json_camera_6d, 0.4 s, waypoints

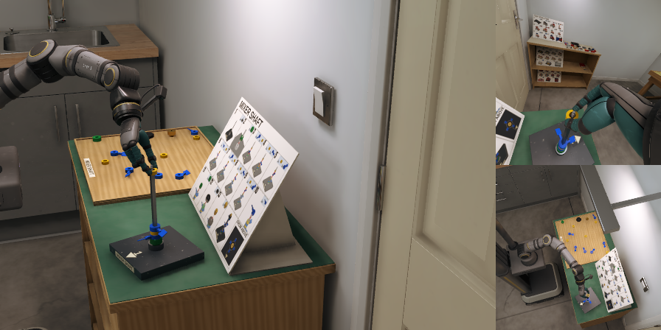R -207 7 1420, 48 85 20, -28 37 -89, 9, tips 14 23 105, 13 52 106, 5 37 57. Base. Camera 760, 0 -93 -38
{"arm": {"position": [-0.207, 0.007, 1.420], "rotation": [0.833, -0.369, -0.412, -0.276, 0.367, -0.888], "gripper": 0.009, "thumb": [0.014, 0.023, 0.105], "index": [0.013, 0.052, 0.106], "middle": [0.005, 0.037, 0.057]}, "base": [0.000, 0.000, 0.000]}

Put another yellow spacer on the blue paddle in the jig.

{"arm": {"position": [-0.208, 0.086, 1.453], "rotation": [0.833, -0.369, -0.412, -0.276, 0.367, -0.888], "gripper": 0.000, "thumb": [0.014, 0.029, 0.103], "index": [0.014, 0.046, 0.105], "middle": [0.005, 0.037, 0.057]}, "base": [0.000, 0.000, 0.000]}
